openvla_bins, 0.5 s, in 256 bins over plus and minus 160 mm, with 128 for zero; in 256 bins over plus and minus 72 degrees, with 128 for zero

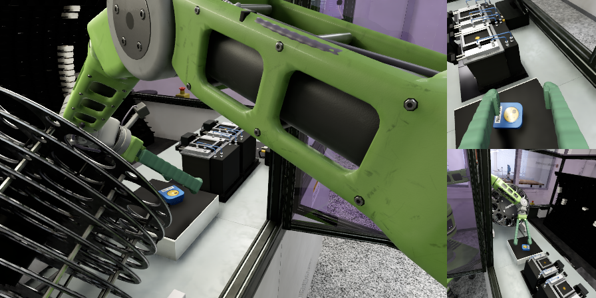R -113 78 863, 50 41 76, 74 26 -62, 85. Camera 547, -1 -92 -40

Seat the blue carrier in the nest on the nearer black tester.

102 139 140 128 121 125 153
